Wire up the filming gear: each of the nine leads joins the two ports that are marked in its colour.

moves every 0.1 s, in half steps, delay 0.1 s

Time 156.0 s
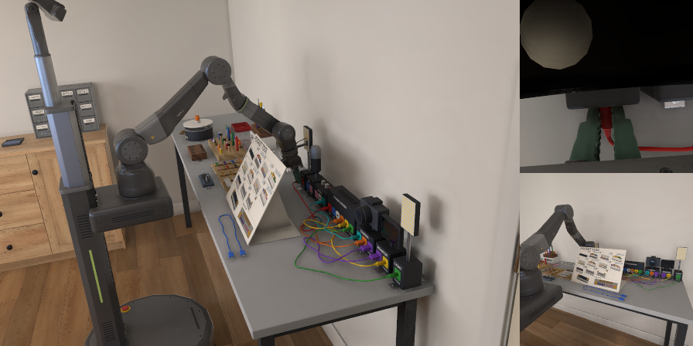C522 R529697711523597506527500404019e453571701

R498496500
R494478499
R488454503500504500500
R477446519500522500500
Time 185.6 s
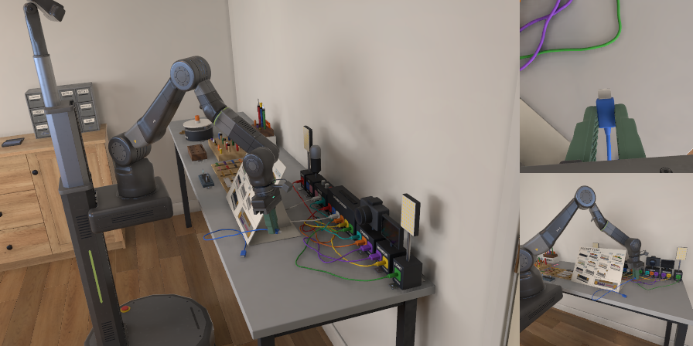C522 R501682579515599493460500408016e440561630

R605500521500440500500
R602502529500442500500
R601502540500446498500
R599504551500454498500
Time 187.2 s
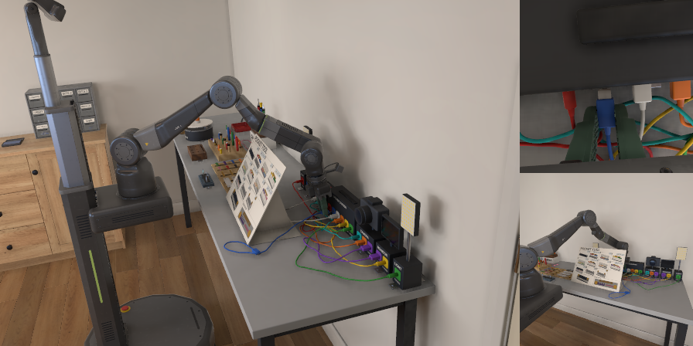C522 R545696632516599504526500404016e465584657

hold
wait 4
R496496501
hold
hold
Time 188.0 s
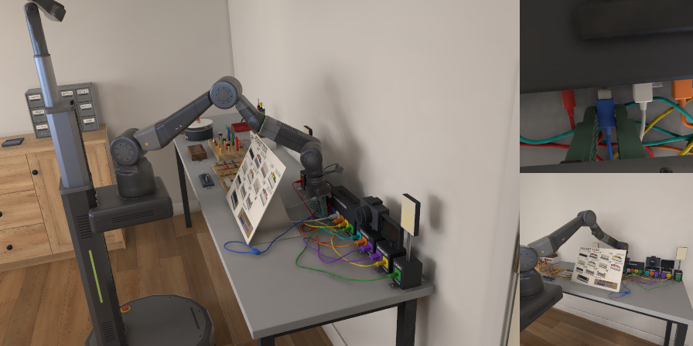C522 R545696632516599504526500404016e465584656

hold
R504498501499500496500
R509498502498498492500
R509498502
R507496505499500496500
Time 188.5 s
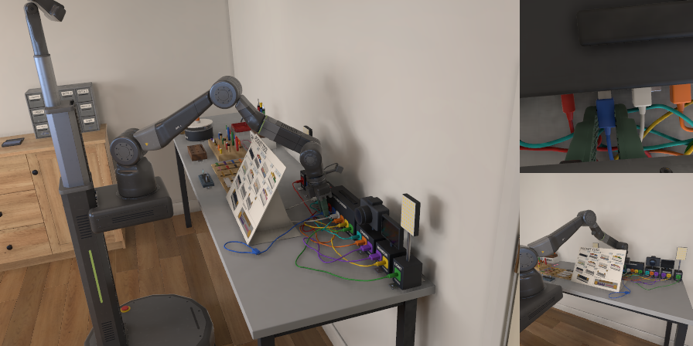C522 R546697633519598504527498404016e465584657

R509498504
R511498506
R511498506
R511496506
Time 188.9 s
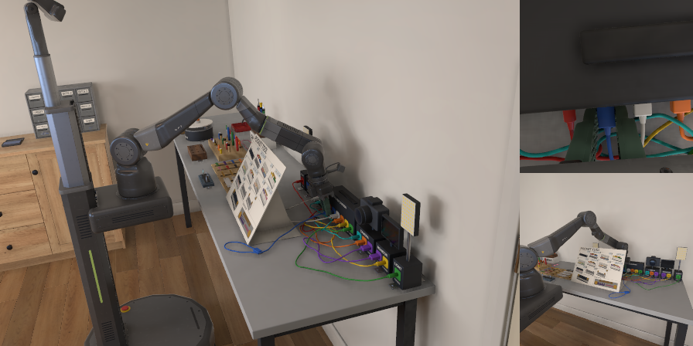C522 R549697633520598503527498404016e465585657

R511496504
R509496502502500498500
hold
hold
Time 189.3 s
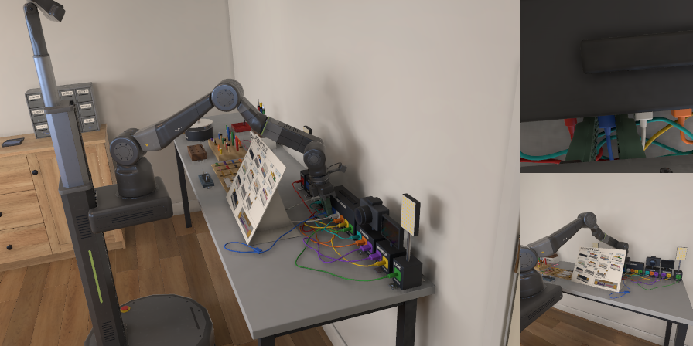C522 R549697633519598504527499404016e466587657

hold
R513496503
R520496506
R524496507
R522496508
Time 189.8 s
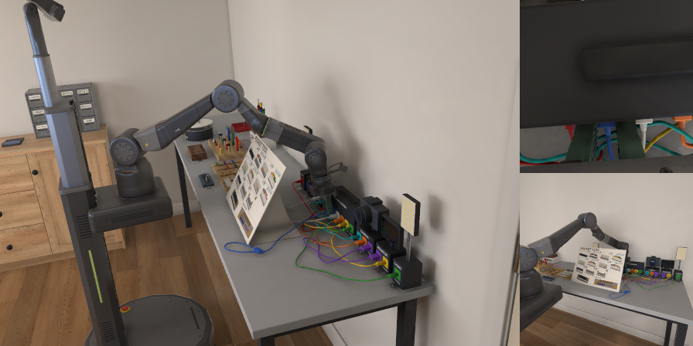C522 R550697634518598504527499404016e467588657

R524496507
hold
hold
R509496502
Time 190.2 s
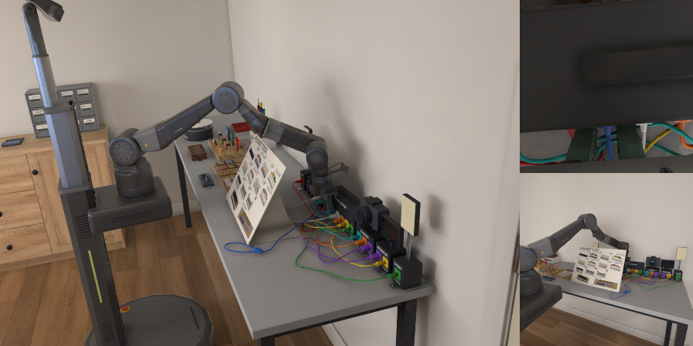C522 R550696634517598504527499404016e467589657

R498496498
R494496499
hold
hold
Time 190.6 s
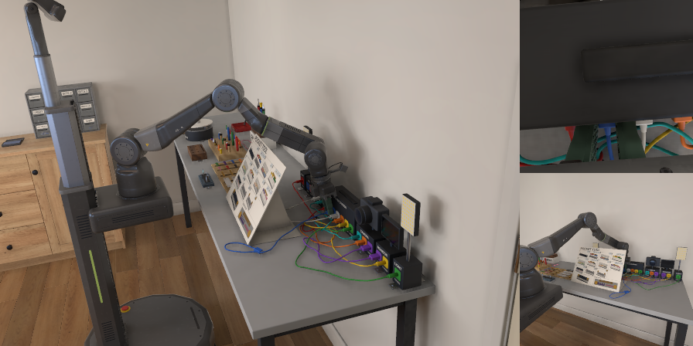C522 R550697634520598504527499404016e466587657

hold
hold
R496496501500500500518
hold
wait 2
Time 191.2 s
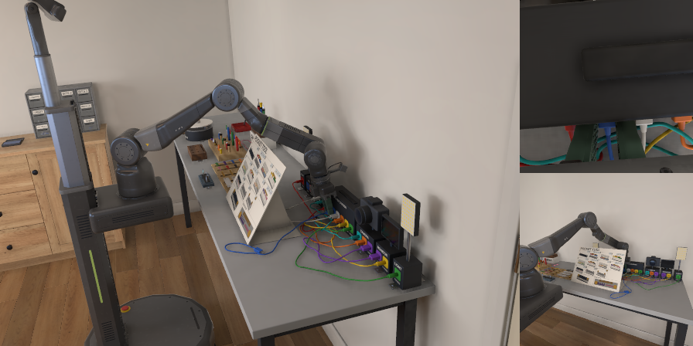C522 R550697634520598504527498404016e466586657

hold
hold
R495484497
R491460494
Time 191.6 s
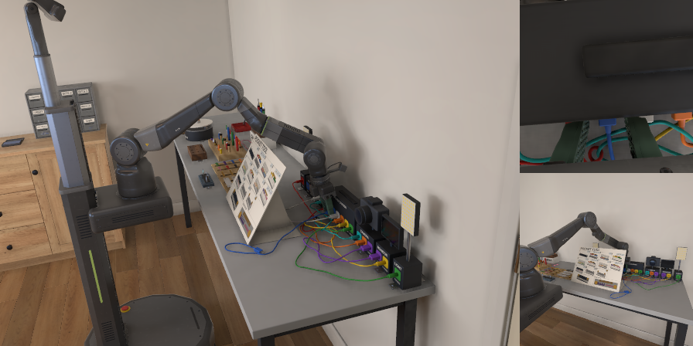C522 R550696634520598504527499404033e466586657

R488454464500506500500
R484470415500518502500
R481490381503526505500
R479496374505530505500
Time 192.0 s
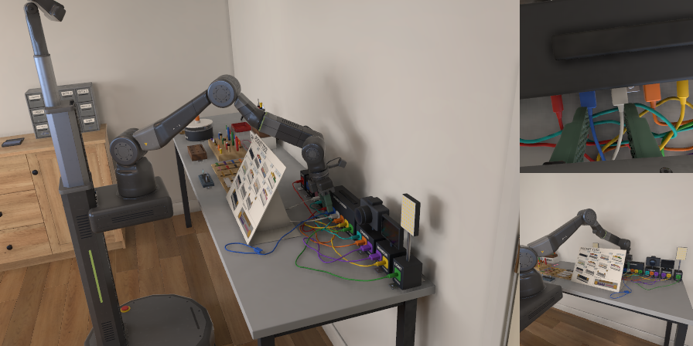C522 R548690625520598503521499402034e463583653

R472494377505530503500
R457492382505532503500
R439490394505534503500
R416488414504534501500
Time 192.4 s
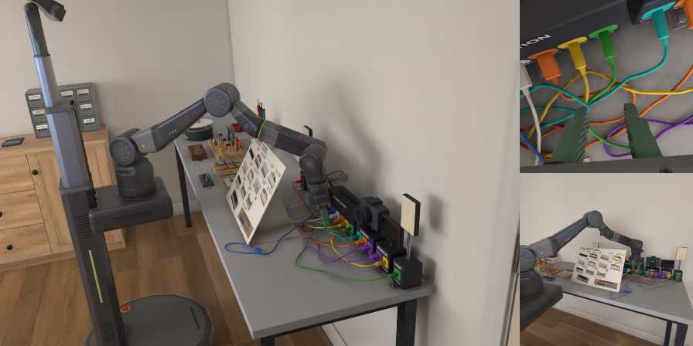C522 R542689598517598503499504400034e461586638

R400488435504534499500
R390488456505532497500
R386492475505532495500
R385492488503532495500
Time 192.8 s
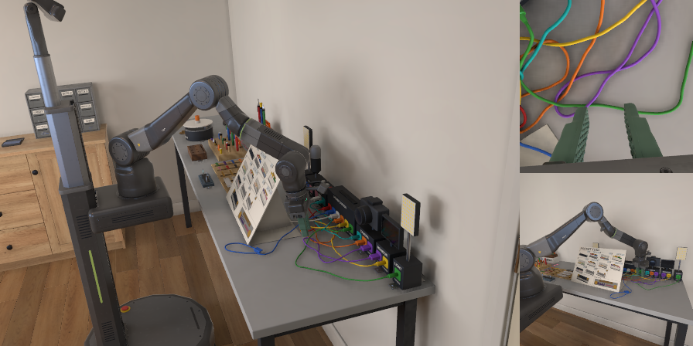C522 R522687583519598503474508404034e451576629

R386494502501530496500
R387498516501528494500
R398506528501526494500
R415516534503524495500
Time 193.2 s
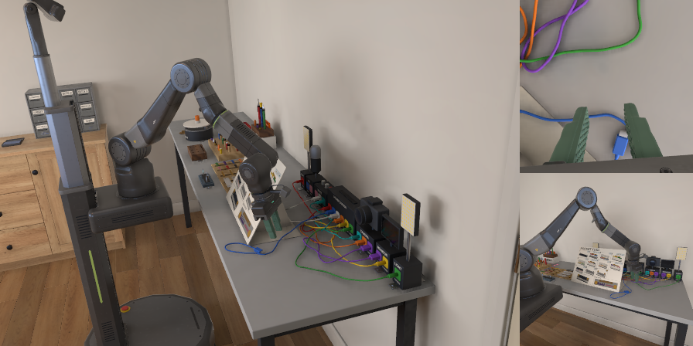C522 R498686583524597500453511412034e439561628

R441524529502518498500
R467530517500510498500
R486524509500504500500
hold
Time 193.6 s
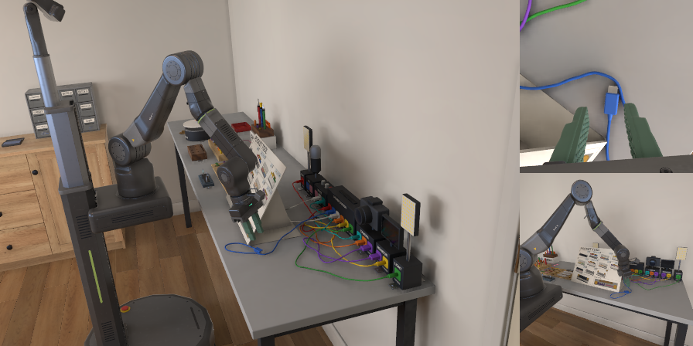C522 R484691588527596497442514420034e435557629

R497502503
hold
hold
hold
R500516502500512500491
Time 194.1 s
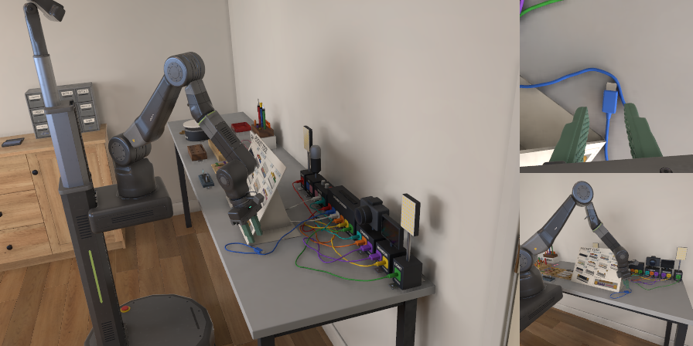C522 R484693589526597497442514420034e436558629

R500534502500520500500
R501544504500514500500
R501540504
R500530502
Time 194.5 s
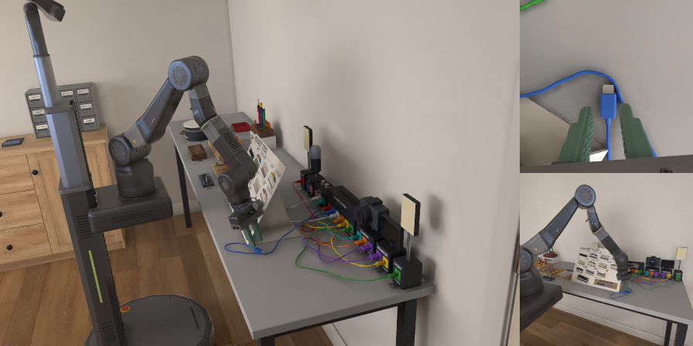C522 R484699589525597495434514426025e439562628

R500518502
R498508502
R498504502
hold
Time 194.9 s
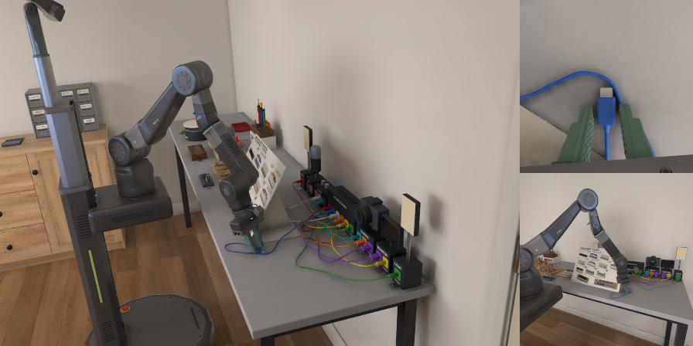C522 R484703589526597495434513426025e442565627

hold
R498504500500500498475
R496504501
R496504501502500500500
hold
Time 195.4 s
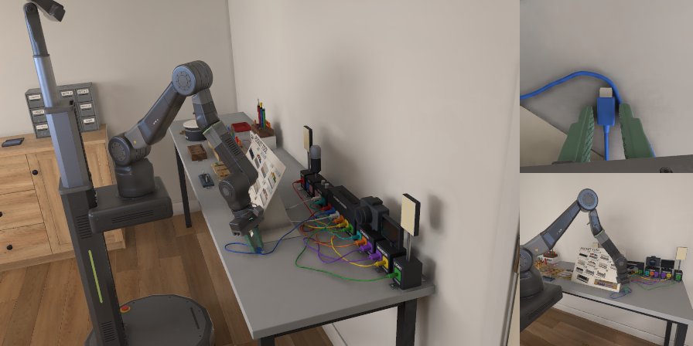C522 R484703589526596494434513426017e442565627

hold
hold
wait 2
R500476502500496500500
R508450498500490500500
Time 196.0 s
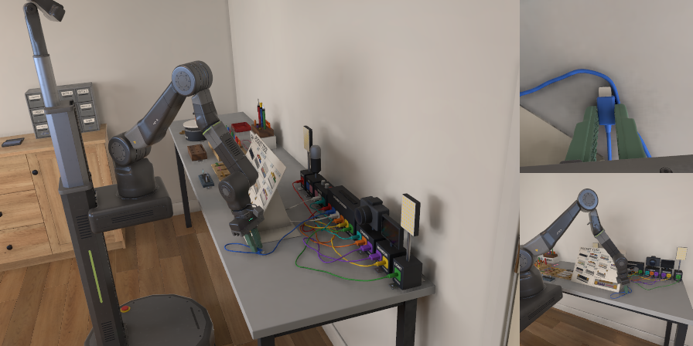C522 R484703589526597495434514426016e441565627

R532430489500472502500
R559430481501452506500
R581442479502442510500
R590462483503442512500
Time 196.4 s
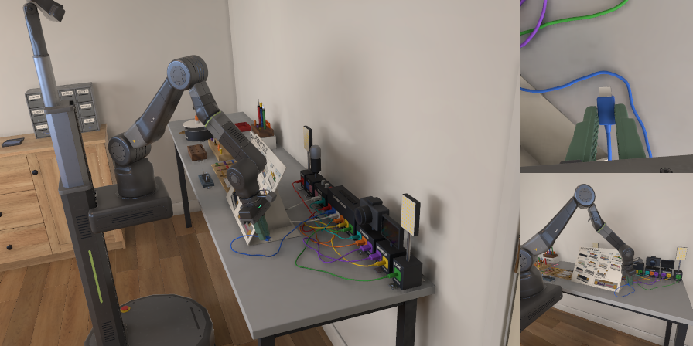C522 R493689586523597502455513412016e438560628

R594474492501444512500
R593482503499448513500
R593486513499450513500
R593490523498454511500
